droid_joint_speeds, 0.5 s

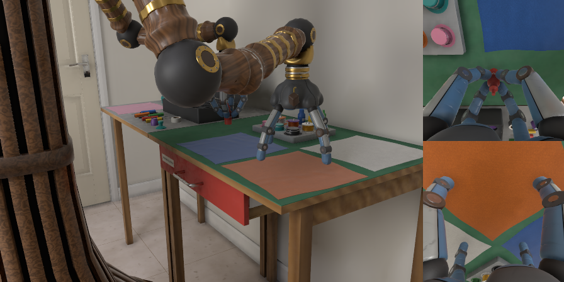R joints -93 -29 76 112 29 -103 -64, 513 -286 858, 0 0 -100, 0 100 0, 195, tips 0 -110 179, 109 0 179, 0 109 179, -109 0 179. L joints 49 48 -102 108 47 -93 107, 548 108 889, 0 -1 -100, -71 -70 1, 20, tips 0 20 178, 19 0 178, 0 -20 178, -20 0 178. Torso joints 502. Base. Camera -126 -1003 1134, 46 85 -26, 87 -48 -3

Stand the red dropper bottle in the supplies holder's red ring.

[0.00, 0.00, 0.00, 0.00, 0.00, 0.00, 0.00, 0.00, 0.000, 0.000, 0.000, 0.000, 0.000, 0.000, 0.000, 0.000, 0.000, 0.000, 0.000, 0.000, -0.30, 0.14, 0.31, -0.20, 0.19, -0.06, -0.03, 0.97, 0.000, 0.000, 0.000, 0.000, 0.000, 0.000, 0.000, 0.000, 0.000, 0.000, 0.000, 0.000, 0.001, 0.000, 0.000, 0.000]
